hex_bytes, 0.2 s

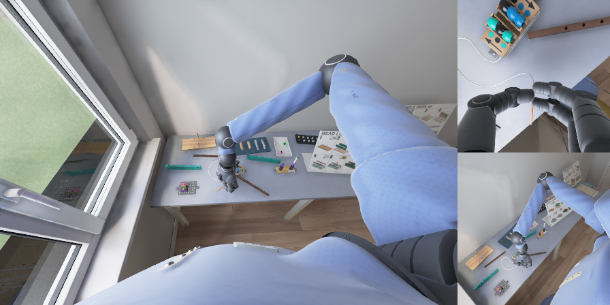R -16 789 380, -3 100 0, 67 2 -75, 0, tips 0 -10 158, 15 7 160, -15 8 160. Camera 843, 0 79 61, 100 0 0

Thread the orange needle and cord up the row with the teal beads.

8248127FD7F87F2A8BFFF800800800800800800800800800
